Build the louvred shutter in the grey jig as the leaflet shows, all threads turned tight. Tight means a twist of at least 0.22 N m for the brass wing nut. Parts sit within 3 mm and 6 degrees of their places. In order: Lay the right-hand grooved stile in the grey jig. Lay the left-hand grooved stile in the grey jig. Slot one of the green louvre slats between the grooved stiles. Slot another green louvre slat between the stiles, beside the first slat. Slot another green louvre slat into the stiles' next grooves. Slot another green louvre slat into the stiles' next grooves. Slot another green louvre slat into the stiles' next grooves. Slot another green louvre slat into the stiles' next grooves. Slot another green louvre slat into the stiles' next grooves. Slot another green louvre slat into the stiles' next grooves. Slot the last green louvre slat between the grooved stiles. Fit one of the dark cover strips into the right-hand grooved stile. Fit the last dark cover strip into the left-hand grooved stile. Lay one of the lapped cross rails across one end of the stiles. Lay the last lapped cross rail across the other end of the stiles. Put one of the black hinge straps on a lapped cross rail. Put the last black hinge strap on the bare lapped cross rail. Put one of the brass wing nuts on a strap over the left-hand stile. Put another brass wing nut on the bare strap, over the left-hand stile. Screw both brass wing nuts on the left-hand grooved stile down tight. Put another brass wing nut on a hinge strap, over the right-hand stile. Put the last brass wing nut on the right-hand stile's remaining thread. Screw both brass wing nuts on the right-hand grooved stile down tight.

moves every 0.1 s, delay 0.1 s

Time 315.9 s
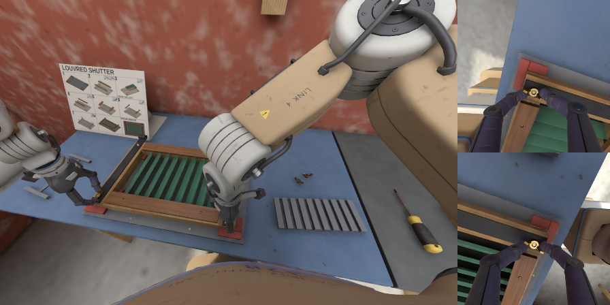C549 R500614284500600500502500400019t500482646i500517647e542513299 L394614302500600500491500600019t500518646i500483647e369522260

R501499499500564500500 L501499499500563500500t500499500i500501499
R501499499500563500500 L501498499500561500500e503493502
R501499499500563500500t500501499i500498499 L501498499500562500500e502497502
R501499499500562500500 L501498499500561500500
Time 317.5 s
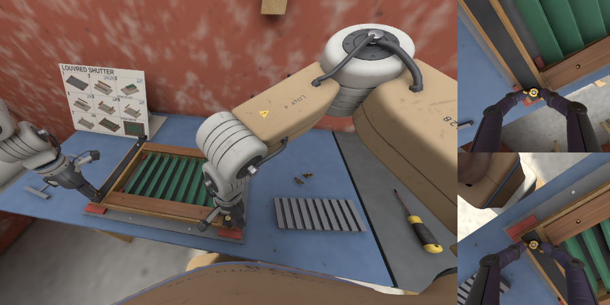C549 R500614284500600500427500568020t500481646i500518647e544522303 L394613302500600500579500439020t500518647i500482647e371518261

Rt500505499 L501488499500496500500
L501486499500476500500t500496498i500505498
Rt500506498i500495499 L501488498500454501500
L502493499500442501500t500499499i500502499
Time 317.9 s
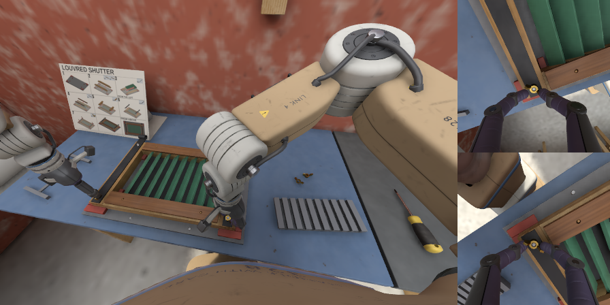C549 R500614284500600500427500568020t500482647i500518647e544522303 L394610302500600500591500458014t500516646i500485646e371518260

Rt500506498 L502497499500438500500t500502501i500498501e500503501
Ri500494499 L501499499500436500500
Rt500506498 L501498499500438500500
L501498499500437500500
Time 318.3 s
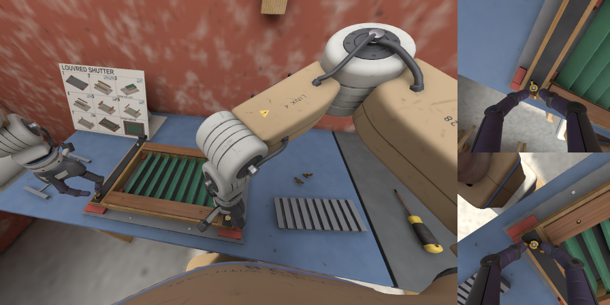C549 R500613284500600500427500568020t500482646i500518647e544522303 L394609302500600500590500543016t500517646i500484646e370519259

Ri500494498 L501498499500436501500i500499500
Rt500507498 L501499499500438501500e501502503
Ri500493498 L501499499500437501500
L501498499500437500500
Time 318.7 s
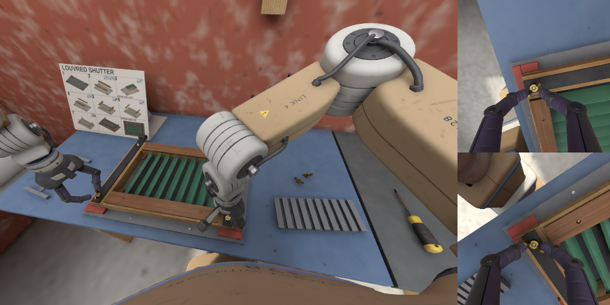C549 R500614284500600500427500568020t500482647i500518647e544522303 L394609302500600500512500599017t500517646i500483647e369521259

Rt500507497 L501498499500438500500
L501498499500438500500e502499502
Rt500508497 L502500499500436500500e503497503
L502507499500438500500
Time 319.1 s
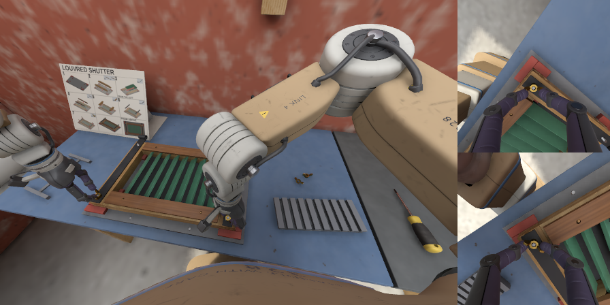C549 R500614284500600500427500568020t500482646i500518647e544522303 L394609302500600500431500573017t500517646i500483647e369521259

Ri500492497 L501514499500441500500
L500512498500461500500
hold
L502499499500497500500e502497502
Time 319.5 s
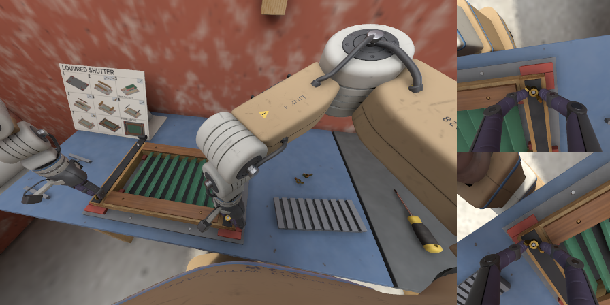C549 R500614284500600500427500568019t500482646i500517647e544522303 L394614302500600500403500524017t500517646i500483647e369525260

hold
Rt500509497 L501498499
hold
L501498499500502500500
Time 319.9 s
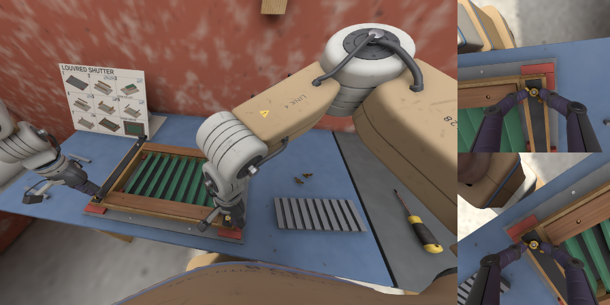C549 R500614284500600500427500568019t500482646i500518647e544522303 L394613302500600500403500524017t500517646i500483647e369524260

Ri500491497 L501498499500513500500
L501498499500524500500
L501498499500531500500
Rt500509497 L501499499500532500500
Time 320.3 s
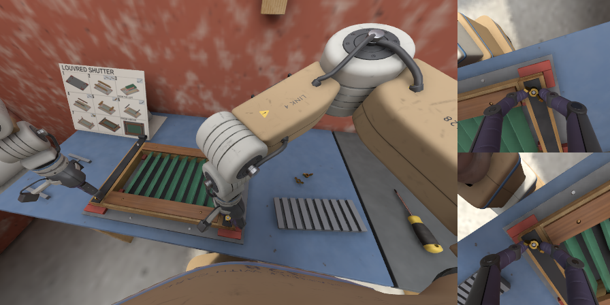C549 R500614284500600500427500568019t500482646i500518647e544522303 L394613302501600500413501550018t500517646i500483647e369523260

L501499499500532500500
L502498499501530500500
Ri500490497 L502498499501520500500
Li500502500
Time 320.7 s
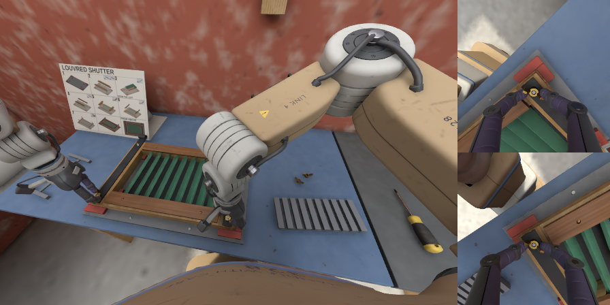C549 R500614284500600500427500568019t500482646i500518647e544522303 L394613302500600500438500579020t500519647i500482647e369523260

Rt500510497 L501499499t500498499
hold
R501499500500501500500t500505497i500494497 L501498499500500501500t500502499i500498500
R501498500500496500500i500495497e501496500 L501498499500495501500t500503499i500497499
R501496499500489500500t500504497i500496497e499493498 L501496499500489500500t500503499
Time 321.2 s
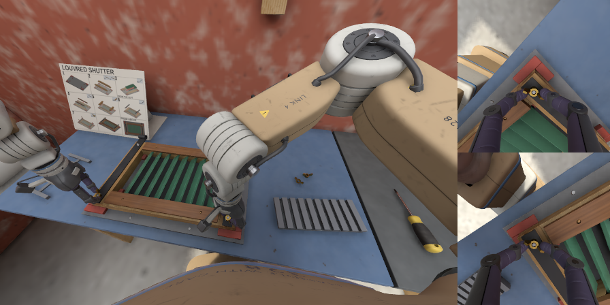C549 R500614284500600500426500568019t500482646i500518646e544522303 L394613302500600500438500578021t500519646i500482647e369523260

R501491499500484500500t500504498 L501490499500484500500t500502500i500497500
R501485499500483500500t500502498i500497498 L501485499500483500500i500498500
R501481499500485501500t500500499i500499499 L502481499500484500500i500499500e502490499
R501481499500487500500t500497501i500503501 L502481499500487500500
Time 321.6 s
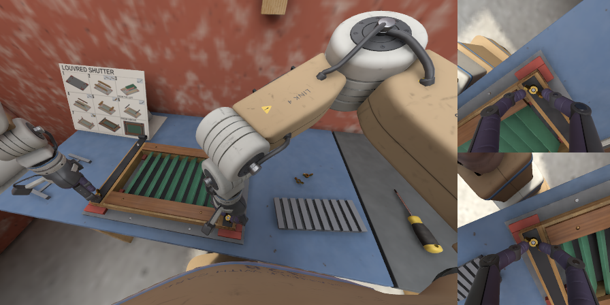C549 R500611284500600500415500552014t500484644i500515644e545519302 L394611302500600500424500565026t500522646i500479646e369522259

R501485499500491500500t500495502i500506502 L502485499500491500500
R501491499500495500500t500495502 L501491499500495500500
Ri500504502
Rt500498501i500502501 L501497499
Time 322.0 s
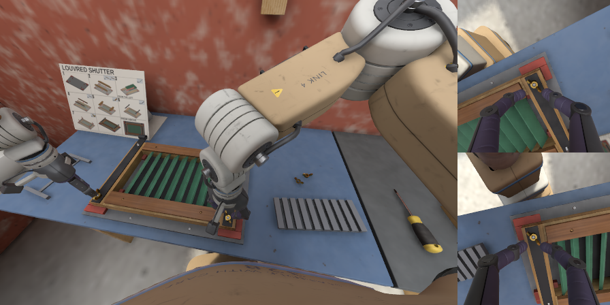C549 R500605284500600500408500540022t500480645i500519646e546514301 L394605302500600500416500554027t500522646i500479646e369519258

hold
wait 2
B500500496
B500501489
B499502481
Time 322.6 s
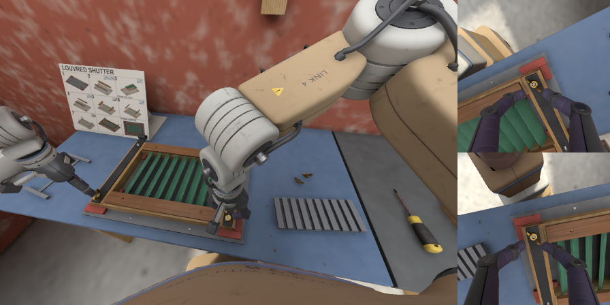C549 R500605284500600500408500540026t500478646i500521647e546514301 L394605302500600500415500553027t500522646i500479646e369519258

B499502473
B499503465
B499504458
B498504450
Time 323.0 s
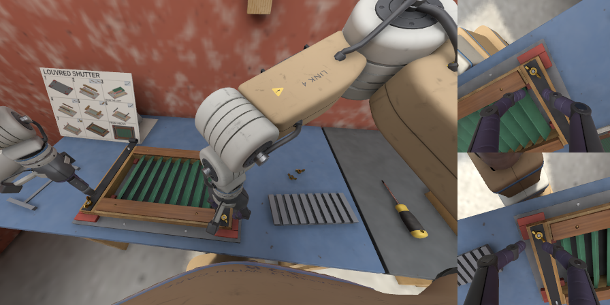C549 R500605284500600500408500540026t500478646i500521647e547514300 L394605302500600500416500553027t500522646i500479646e370519260

B498504442
B498505437
B498506432
B498506427
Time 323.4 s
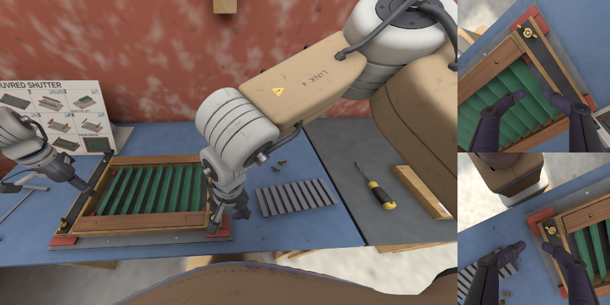C549 R500605284500600500408500540026t500478646i500521647e546514301 L394605302500600500415500553027t500522646i500479646e369519258

B498507422
B498507420
B498507417
B498507414
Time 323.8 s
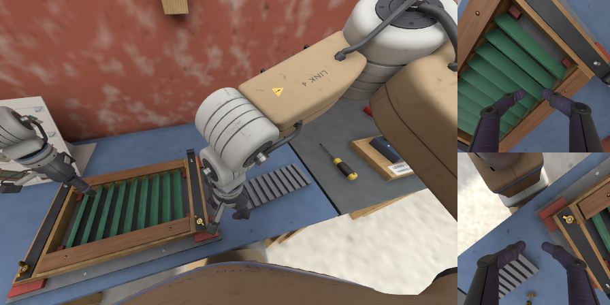C549 R500605284500600500408500540026t500478646i500521647e546514301 L394605302500600500416500553027t500522646i500479646e369519258

B497507411
B497507411
B498507411
B498508414
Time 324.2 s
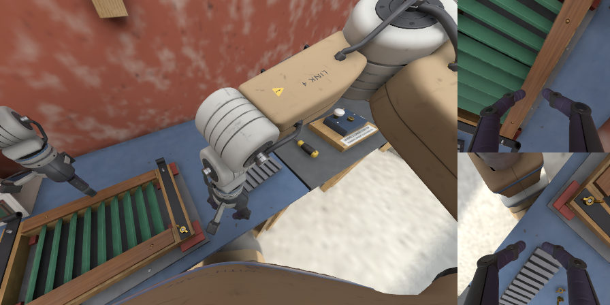C549 R500605284500600500408500540026t500478646i500521647e546514301 L394605302500600500416500553027t500522646i500479646e369519258

R501499499 B498507415
B498507419
B498506423
B497506425
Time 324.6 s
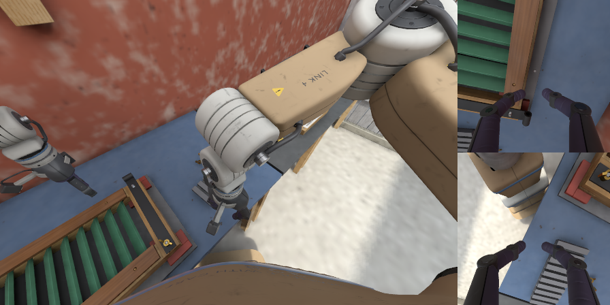C549 R500605284500600500408500540026t500478646i500521647e548514299 L394605302500600500416500553027t500522646i500479646e370519262

B498506429
B498506435
B498505442
B498504448
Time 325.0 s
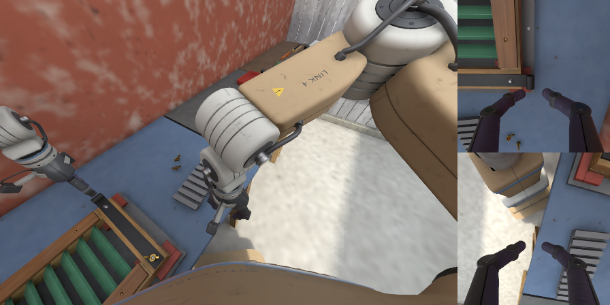C549 R500605284500600500408500540026t500478646i500521647e547514300 L394605302500600500416500554027t500522646i500479646e370519260

B499504455
B499503462
B499502470
B499502477
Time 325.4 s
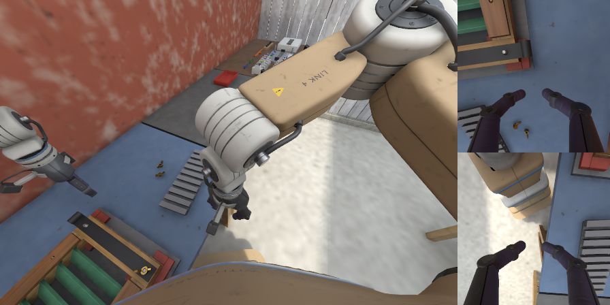C549 R500605284500600500408500540026t500478646i500521647e547514300 L394605302500600500416500553027t500522646i500479646e370519259

B500502486
hold
hold
hold
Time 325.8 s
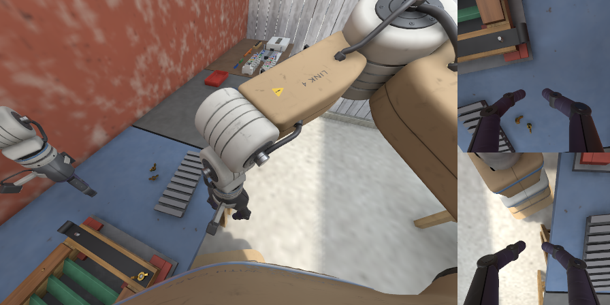C549 R500605284500600500408500540026t500478646i500521647e546514301 L394605302500600500416500553027t500522646i500479646e369519258

hold
R521494505 L513500515500497500500t500496500i500504500
R541489511500499500500e541489508 L525501531500493500500
R558486517e556479504 L536502544500491501500t500496500i500504500
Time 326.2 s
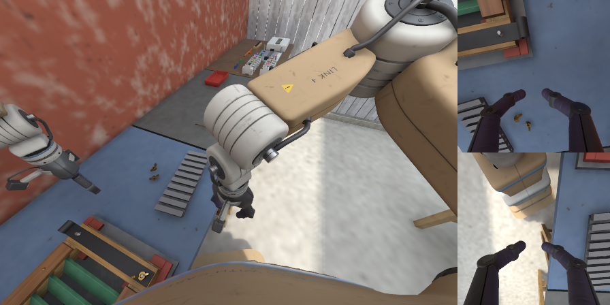C549 R508603287500600500408500539026t500478646i500521647e555512303 L399605309501600500413501550022t500519646i500481646e375518265

R561485517500499500500e561479499 L538502547500490501500t500499500
R563483516500498500500e566485495 L538503548501489500500t500493498i500511497
R563483516e569491490 L537504548501489500500t500498499i500503499
R562484517500499499500 L536504546501490500500t500493497i500510496
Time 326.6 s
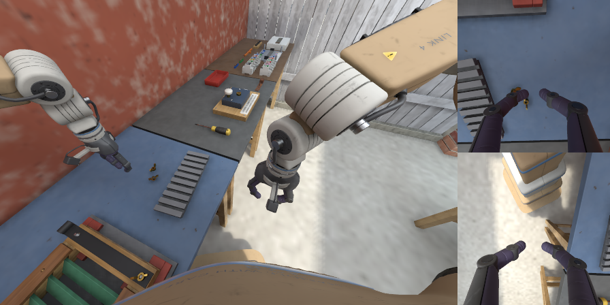C550 R532597293499600500407499537026t500478646i500521647e581505300 L413607328500600499407500536010t500514645i500488645e392520282

R563484517500499499500e565492475 L533506543501490500500t500502502i500496502
R564484517500498499500e561493469 L523511529t500502502
R563483517e555496465 L511516513t500504502
R562483517500499499500e548498463 L502515503501499500500
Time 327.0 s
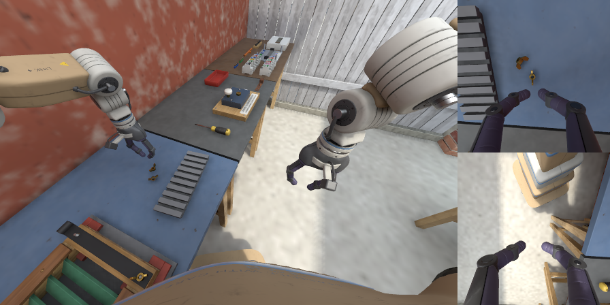C550 R557591300499600500406499535026t500478646i500521647e607503287 L423612341500600499404500528014t500516646i500485646e408525291

R559483517500499499500e539501466 L499509500
R552486515e528502473
R542489512500499498500e517499480 L499500498
R528492508e507497488
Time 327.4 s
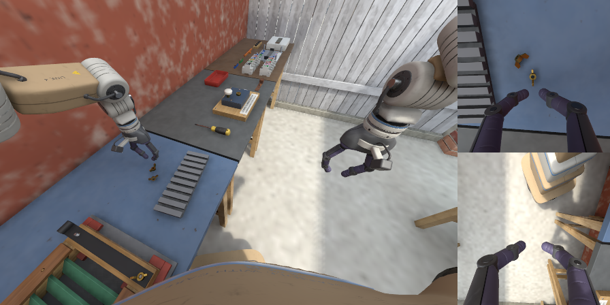C550 R579586307498600500406498534026t500478646i500521647e621504275 L423615341500600500404500527016t500517646i500484647e409527292

R516493504
R506496501
R502497500 L499499498
hold
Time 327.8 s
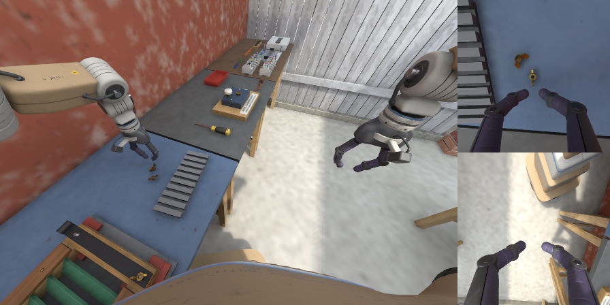C550 R583585308499600500406500534026t500478646i500521647e622503272 L423615341500600500404500527016t500517646i500484647e409527291

hold
R499499499
hold
L499499498
L498499498
hold
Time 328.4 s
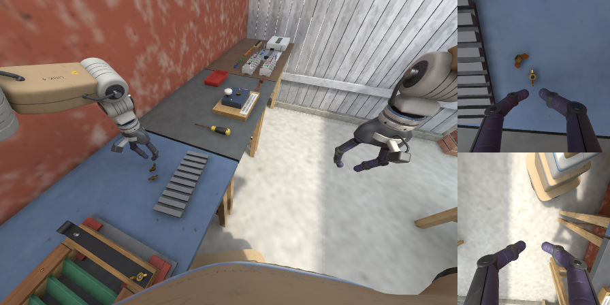C550 R583585308500600500406500534026t500478646i500521647e622503273 L423615341500600500404500527016t500517646i500484647e409527291

hold
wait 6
L500511497
L501523497
L500525497
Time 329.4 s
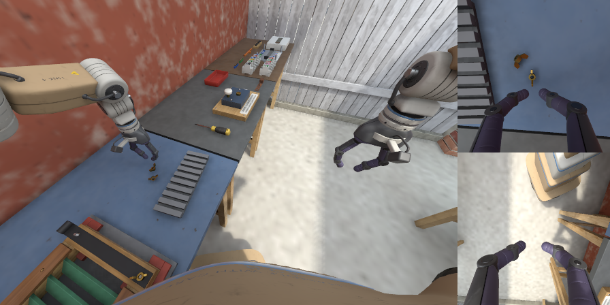C550 R583585308500600500406500534026t500478646i500521647e622503273 L423616341500600500404500527016t500517646i500484647e408528292

L499520498t500495500i500505500
L499513498
L500507498t500495500i500505500
Lt500495500i500506500
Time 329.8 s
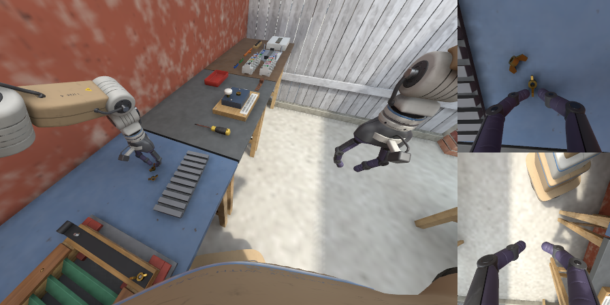C550 R583585308500600500406500534026t500478646i500521647e622503273 L423626341500600500404500527008t500513646i500488647e409534292

L499500498t500495500i500505500
L499499498t500495500i500506500
Lt500499500i500502499
Lt500491495i500515492
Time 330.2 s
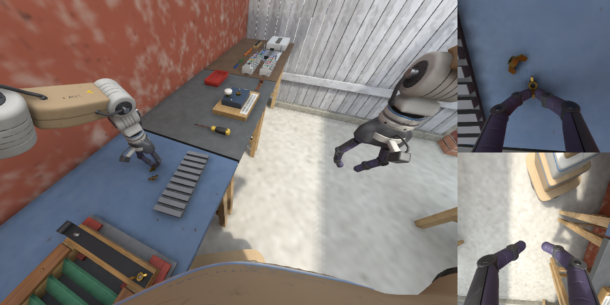C550 R583585308500600500406500534026t500478646i500521647e622503273 L423626341500600500404500527001t500509646i500491647e409534292

Lt500483490i500527483
L499497498t500477486i500534477
L499487498i500533479
L500475498
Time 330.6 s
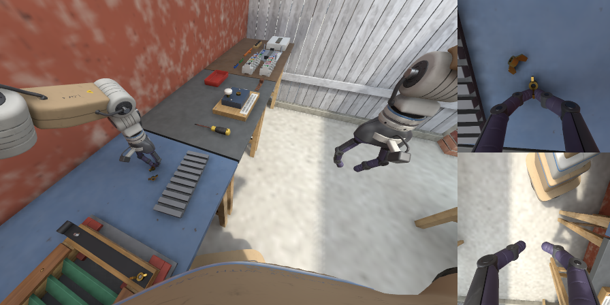C550 R583585308500600500406500534026t500478646i500521647e622503273 L423626341500600500404500527000t500507645i500493646e409534292

L500466498
L500463498
L499466498
L499474498
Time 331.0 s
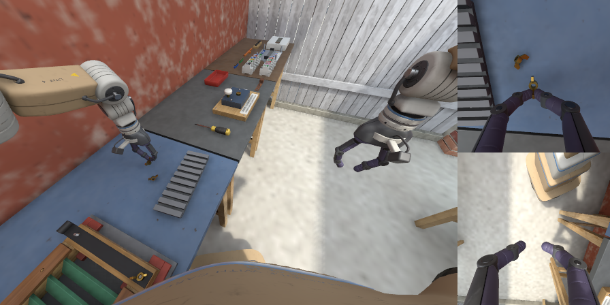C550 R583585308500600500406500534026t500478646i500521647e622503273 L423614341500600500404500527000t500507645i500493646e408527291

L499482498
L500489498
hold
hold
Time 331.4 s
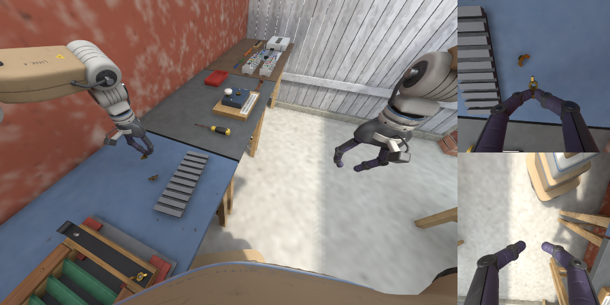C550 R583585308500600500406500534026t500478646i500521647e622503273 L423606341500600500404500527000t500507645i500493646e408522290

L499499498
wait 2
Rt500492502i500508502
Rt500479505i500525505
Rt500462503i500538503
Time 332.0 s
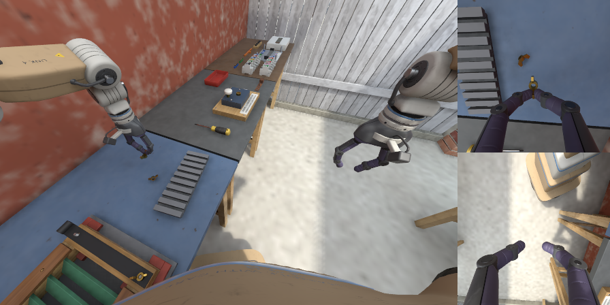C550 R583585308500600500406500534033t500475647i500524648e622503273 L423606341500600500404500527000t500507645i500493646e408522290

Rt500458499i500545498
Rt500468495i500533495
Rt500482496
Rt500492498
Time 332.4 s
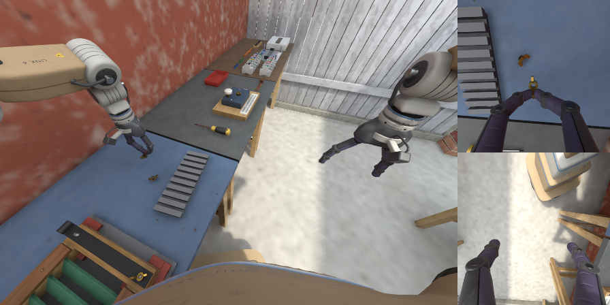C550 R583585308500600500406500534123t500430647i500570648e622503273 L423606341500600500404500527000t500507645i500493646e408522290

hold
hold
B500499504
B501498510
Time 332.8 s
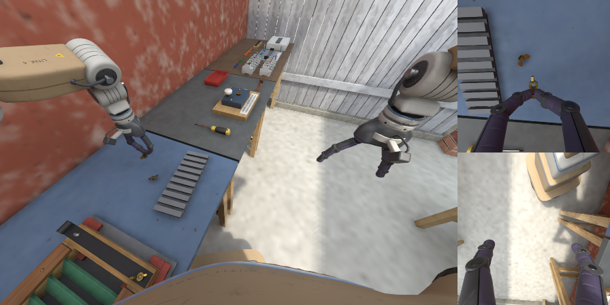C550 R583585308500600500406500534126t500425646i500574646e622503273 L423606341500600500404500527000t500507645i500493646e408522290

B502497519
B502497527
B502495536
B503494543
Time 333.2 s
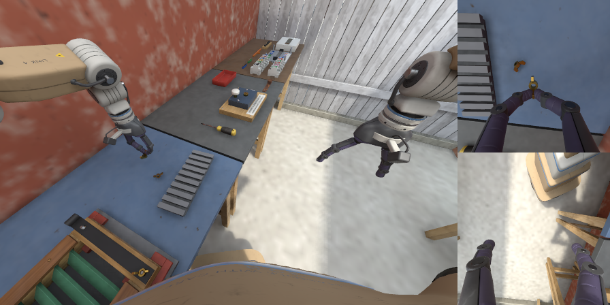C550 R583585308500600500406500534126t500425646i500574646e622503273 L423606341500600500404500527000t500507645i500493646e408522290

B504493550
B505492557
B505491562
B505490568
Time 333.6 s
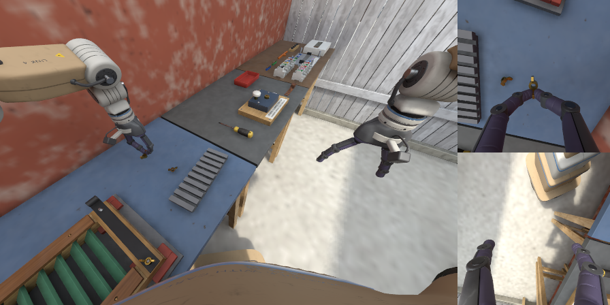C550 R583585308500600500406500534126t500425646i500574646e622503273 L423606341500600500404500527000t500507645i500493646e408522290

B506490575
B506489578
B507489581
B507488586
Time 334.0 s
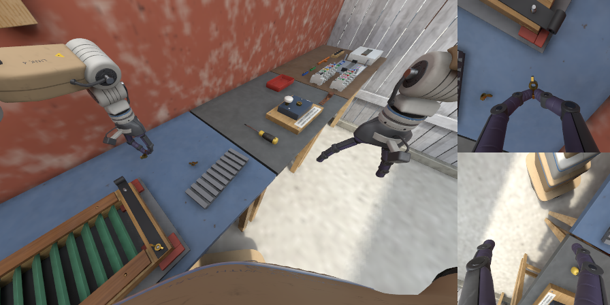C549 R583585308500600500406500534126t500425646i500574646e622503273 L423606341500600500404500527000t500507645i500493646e408522290

B507488586
B507488588
B507488589
B507488587
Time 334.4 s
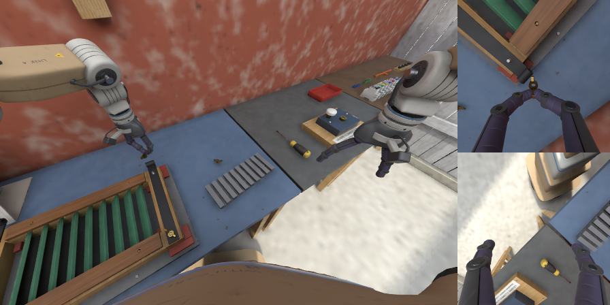C550 R583585308500600500406500534126t500425646i500574646e622503273 L423606341500600500404500527000t500507645i500493646e408522290

B507488587
B507488585
B507489580
B507489579
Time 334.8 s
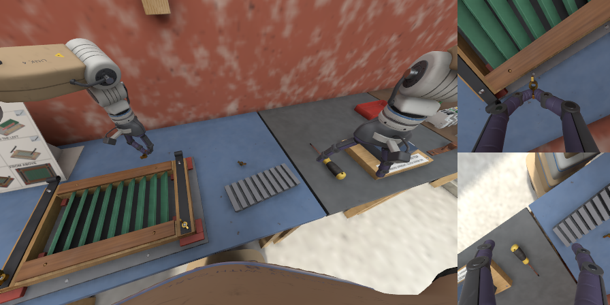C550 R583585308500600500406500534126t500425646i500574646e623503269 L423606341500600500404500527000t500507645i500493646e409522293

B506490574
B505491568
B505491562
B504492558
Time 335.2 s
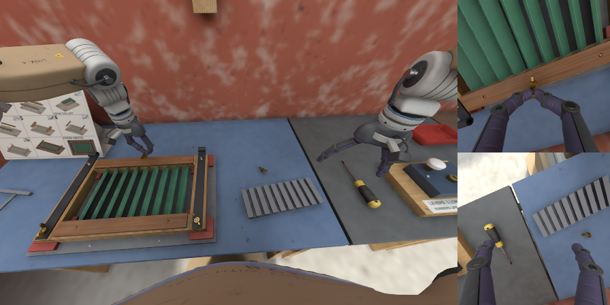C550 R583585308500600500406500534126t500425646i500574646e622503273 L423606341500600500404500527000t500507645i500493646e408522290

B504493549
B503494543
B503495536
B502496527
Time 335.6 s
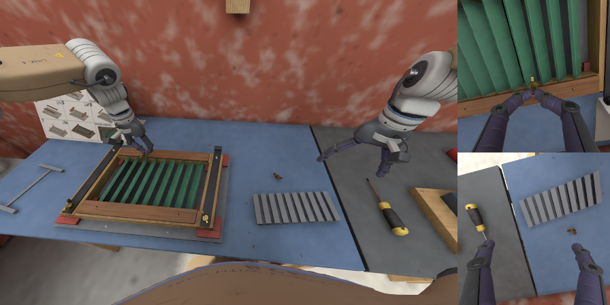C550 R583585308500600500406500534126t500425646i500574646e622503273 L423606341500600500404500527000t500507645i500493646e408522290

B501497519
B500498511
hold
hold
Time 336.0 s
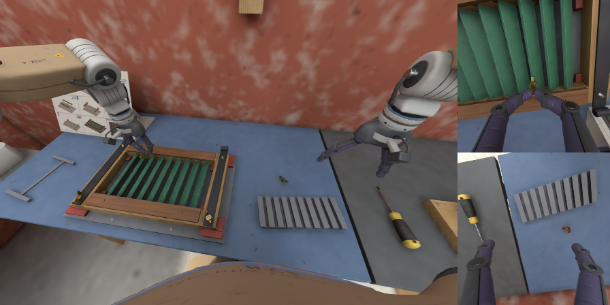C550 R583585308500600500406500534126t500425646i500574646e622503273 L423606341500600500404500527000t500507645i500493646e408522290

hold
R494503501502487499500t500505500i500495500 L492492482500486500500e481492491
R489507503505473499500t500513500i500488500 L486484464500472499500e460480478
R484509504507464499500i500488500 L480478450500462498500e450473467
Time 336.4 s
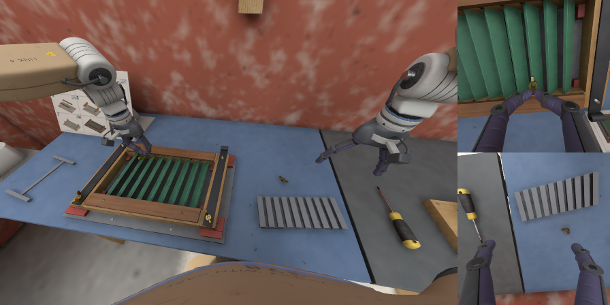C550 R582586308501600501403500523126t500428647i500571647e621503273 L421604337500600500401500515000t500507645i500493646e405521289

R484509505508461500500t500509499i500489500 L478476445500458498500e453474461
R485510506508460501500t500506499i500489500 L479476444500457498500e456481458
R485511507507460503500t500506500i500488500 L479476445500457498500e461485456
R485512507507459504500t500506500i500489500e508518503 L479476444500456498500e464487452
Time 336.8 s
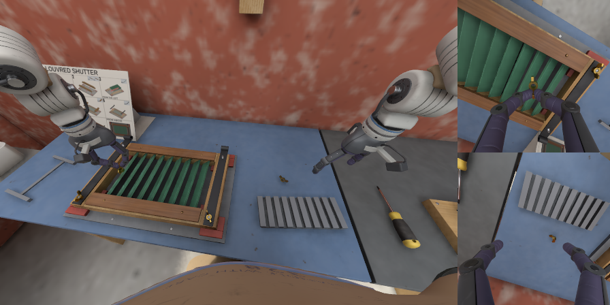C549 R576590312496599511405500468099t500440646i500556647e621505275 L413595316502600503409503459000t500507645i500493646e385511274

R486512507507459505500t500507500i500489498e510523502 L480477445499457498500e470488451
R486511507506460505500t500507500i500488494e510523502 L483480453499463498500e477494458
R486511508506460506500t500508500i500488489e508522503 L486484463499471499500e483497466
R486512508505458507500t500508500i500488486 L491489474499480500500e490497477
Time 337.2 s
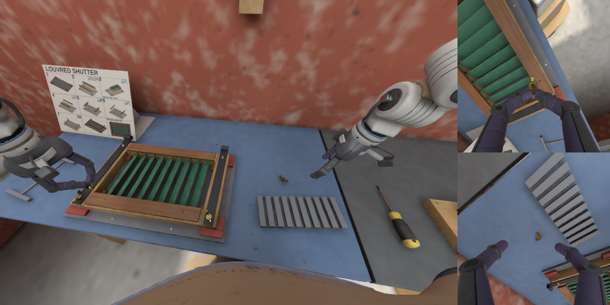C549 R569596316480597513445499417073t500450646i500539642e626515277 L405586295503600505449506414000t500507645i500493646e369506250

R487511508504459507500t500508496i500496493 L495493485499489500500e497496488
R486511508502459508500t500508493i500496494 L498497493499494500500e499497495
R485511509501459508500t500508490
R485511509500459508500t500506492 L500499498
